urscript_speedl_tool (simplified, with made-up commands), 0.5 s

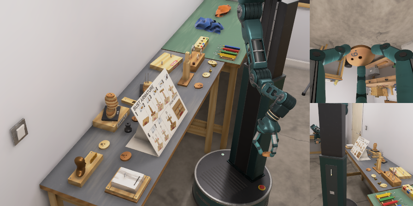R 513 1220 1319, 3 89 -46, 94 -18 -29, 46, tips 0 -32 152, 26 15 151, -27 16 151. Base. Camera 1409, 0 58 81, 100 0 0

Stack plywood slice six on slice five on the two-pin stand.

speedl(in_tool([0.000, -0.001, 0.000, 0.00, 0.00, 0.00]), a=5)
rq_move(201)
set_thumb([0.000, 0.000, 0.000])
set_index([0.000, 0.000, 0.000])
set_middle([0.000, 0.000, 0.000])
set_base([-0.050, 0.007, -0.550])
